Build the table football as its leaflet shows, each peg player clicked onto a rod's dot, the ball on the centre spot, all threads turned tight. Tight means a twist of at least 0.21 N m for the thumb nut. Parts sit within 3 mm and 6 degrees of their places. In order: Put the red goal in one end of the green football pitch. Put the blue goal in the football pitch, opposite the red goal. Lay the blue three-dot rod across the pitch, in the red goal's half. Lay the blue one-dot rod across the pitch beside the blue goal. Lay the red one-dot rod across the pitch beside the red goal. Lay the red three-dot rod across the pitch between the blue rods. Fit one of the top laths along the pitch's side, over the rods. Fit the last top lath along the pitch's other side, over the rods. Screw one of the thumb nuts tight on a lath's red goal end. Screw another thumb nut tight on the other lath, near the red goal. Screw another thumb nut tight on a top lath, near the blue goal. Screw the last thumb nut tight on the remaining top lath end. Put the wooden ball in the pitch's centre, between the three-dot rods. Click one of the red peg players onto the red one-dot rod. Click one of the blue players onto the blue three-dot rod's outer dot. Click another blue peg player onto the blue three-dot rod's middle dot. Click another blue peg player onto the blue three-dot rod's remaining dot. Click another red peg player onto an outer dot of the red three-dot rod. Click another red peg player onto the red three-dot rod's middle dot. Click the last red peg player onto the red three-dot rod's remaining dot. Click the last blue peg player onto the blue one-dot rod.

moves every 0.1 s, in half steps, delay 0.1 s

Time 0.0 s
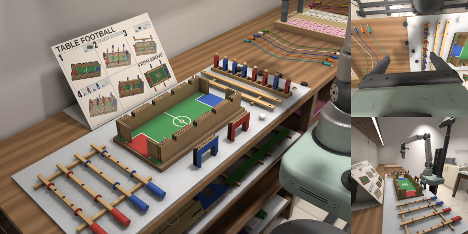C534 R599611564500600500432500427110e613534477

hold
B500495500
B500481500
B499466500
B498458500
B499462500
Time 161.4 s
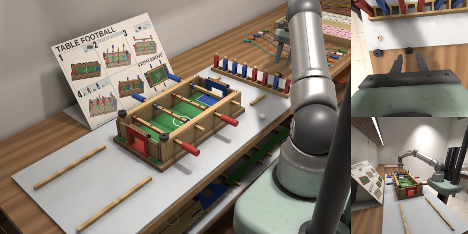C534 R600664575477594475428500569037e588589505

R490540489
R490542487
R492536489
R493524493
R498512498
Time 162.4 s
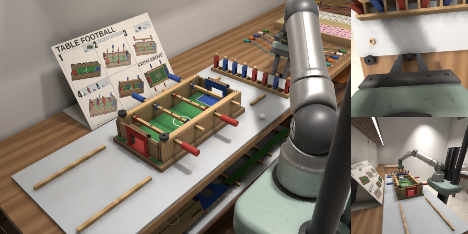C534 R597676572476594475427500569025e586589505

hold
hold
hold
R500480498500502498500
R495456495499504494500
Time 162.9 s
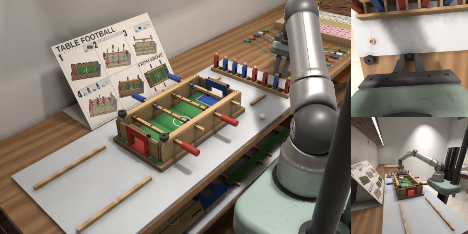C534 R597675572476594475428500569025e586589505

R482430484498514484500
R465418471498524472500
R451420457500536460500
R440434448503546449500
R435448443506548445500
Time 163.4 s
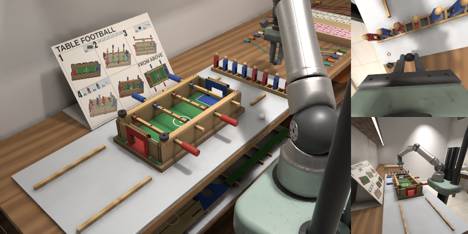C534 R589656565495598479447516584025e574572496

R435458443508550444500
R435472443514550445500
R435486443519548447500
R435514443523546448500
R440542448525542452500
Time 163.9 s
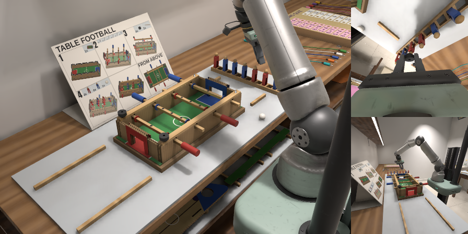C534 R571648549535592485501516599025e544558477

R456572462519530465500
R474586477513518478500
R488576490506510489500
R493554495
R498540500
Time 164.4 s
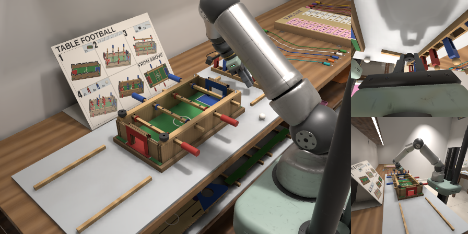C534 R562667541554583487523500597025e523568473

R500532500
R500524500
R500518500
hold
R500502500
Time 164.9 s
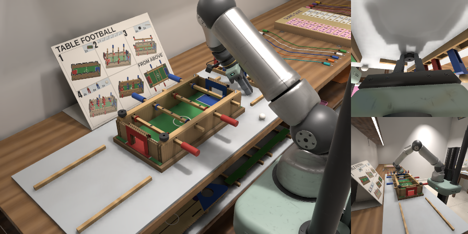C534 R562674541554583487523500597025e522573475

hold
hold
R500502500500500500514
hold
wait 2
R494494501
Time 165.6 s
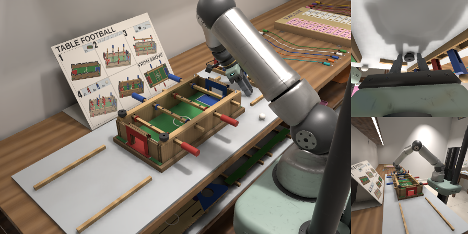C534 R562674541554583487523500597039e521573475

R486480502
R480468505
R479466505
R484474504
R492488503
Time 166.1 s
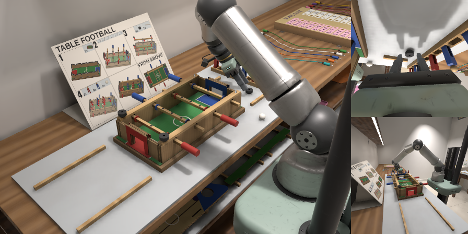C534 R558667542554583487523500597039e521571473

hold
hold
hold
R502480500498496502500
R500458498495490507500
R500444498486472518500
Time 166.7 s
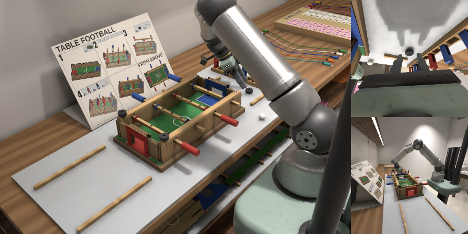C534 R558665542553584487522501598039e522569472

R500442498480452527500
R500452498478442531500
R497466496479436533500
R498476498481434533500
R498480498485434533500
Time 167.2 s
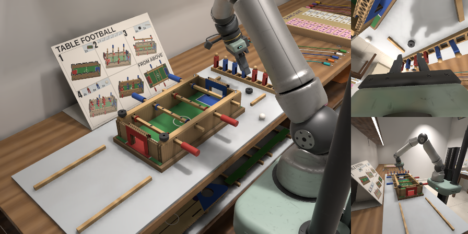C534 R557652542536593492476518595039e538554467

R496488499488432532500
R498490498492430531503
R497492496496434529500
R498492498500438526500
R498494498501452520500
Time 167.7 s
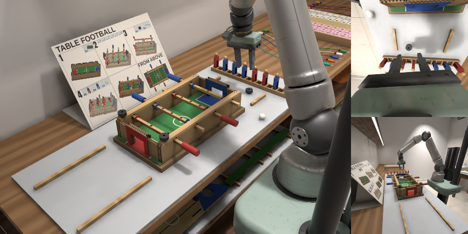C534 R557648541511599498420510559042e555546463

R500496498500468514500
R498500498501482506500
hold
R500500500500500500500
hold
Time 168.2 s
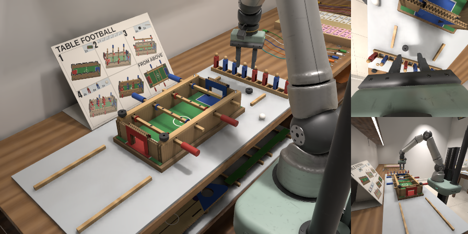C534 R556647541500600500406500535042e560544462

hold
hold
B500504500
B501516500
B501531500
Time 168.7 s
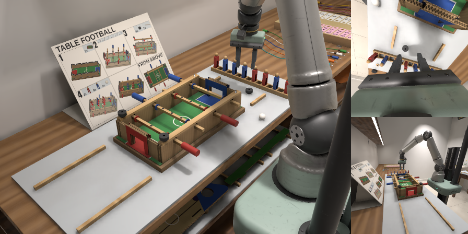C534 R556648540500600500406500535042e560544462

B501541500
B501540500
B500528500
hold
hold
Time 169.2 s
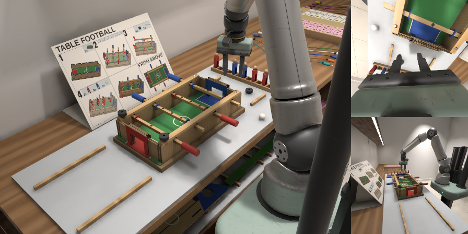C534 R543647527500600500406500535042e547544449

hold
hold
R498500500
hold
hold
R507506505500486500500
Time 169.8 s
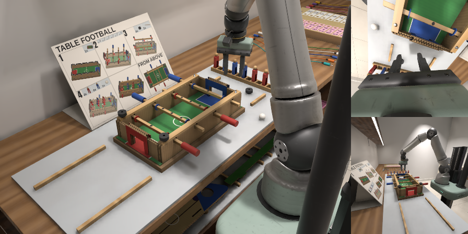C534 R543647528500600500406500535042e547544449

R514512510500468500500
R523518517500450500500
R529524522500434500500
R536528525500422500500
R536530527500418500500
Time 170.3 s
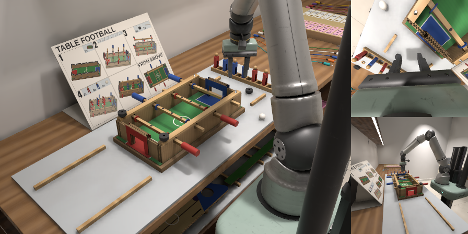C534 R548651531500600500400500500042e550546454

R539530529500414500500
R536530527500414500500
R536528525502420500500
R529526522502430500500
R523518519500448500500
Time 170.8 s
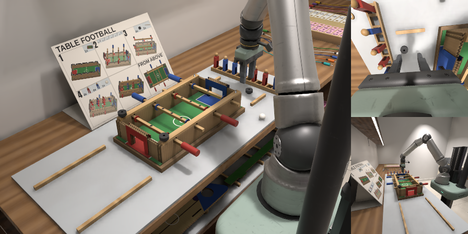C534 R559660539500600500435500424042e559551463

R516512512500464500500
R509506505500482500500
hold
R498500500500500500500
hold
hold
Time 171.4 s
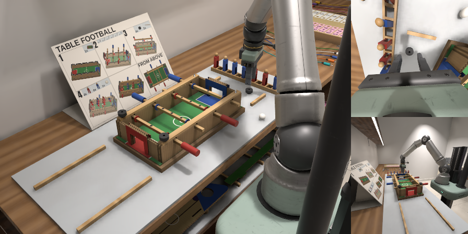C534 R562662541500600500453500411042e562554466

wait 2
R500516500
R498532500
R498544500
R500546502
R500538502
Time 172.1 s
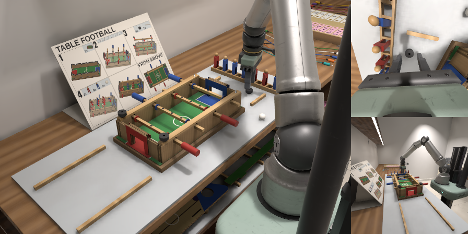C534 R561668541500600500453500412042e562556469

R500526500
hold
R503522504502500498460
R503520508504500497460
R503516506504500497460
